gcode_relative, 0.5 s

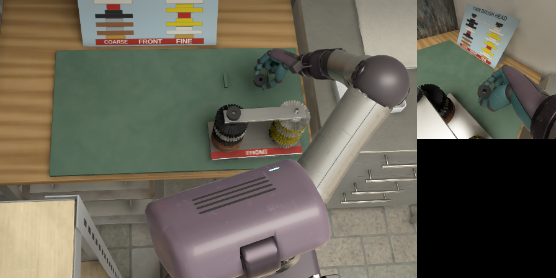R 533 -98 172, -16 47 -87, 95 32 0, 17, tips 15 24 124, 15 68 125, 7 43 64, -10 40 57, -22 41 51. Base. Camera -134 249 1411, 37 -13 -92, -15 -99 8

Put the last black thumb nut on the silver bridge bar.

G91 G1 X-73.7 Y-66.1 Z58.9 A-0.3 B0.1 C-16.1 S2.7
M100 (middle) 0.0 1.0 -0.7
M100 (ring) 0.1 2.5 -1.5
